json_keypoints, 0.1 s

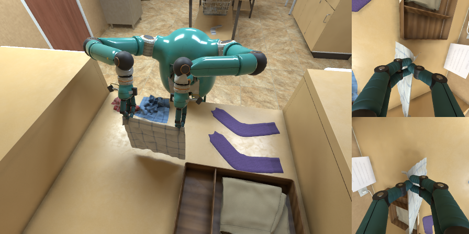R 563 -163 278, 43 0 -90, -90 -1 -43, 0, tips 0 -4 142, 12 7 144, -12 6 145. L 571 67 277, 43 0 -90, 90 0 43, 0, tips 0 3 142, 12 -5 146, -12 -4 145. Base. Camera 1015 179 878, -62 -17 -77, -21 98 -5
{"right": {"points": [511.3, -163.1, 385.9, 571.9, -163.3, 281.9, 553.8, -163.4, 273.3], "thumb": [0.0, -4.2, 142.2], "index": [11.5, 6.5, 144.3], "middle": [-11.5, 5.7, 144.6]}, "left": {"points": [519.8, 67.8, 385.6, 580.0, 67.4, 281.4, 562.0, 67.5, 272.8], "thumb": [0.0, 3.0, 142.3], "index": [11.5, -5.4, 145.5], "middle": [-11.5, -3.8, 144.6]}, "base": [0.0, 0.0, 0.000]}

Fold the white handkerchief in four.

{"right": {"points": [512.5, -163.3, 368.5, 571.8, -163.3, 263.7, 553.7, -163.4, 255.3], "thumb": [0.0, 10.5, 133.9], "index": [11.5, -6.5, 138.1], "middle": [-11.5, -7.2, 138.4]}, "left": {"points": [519.7, 67.8, 367.9, 579.4, 66.8, 263.4, 560.9, 66.8, 254.8], "thumb": [0.0, -12.5, 133.3], "index": [11.5, 9.7, 138.1], "middle": [-11.5, 8.8, 138.3]}, "base": [-0.1, 0.0, 0.000]}
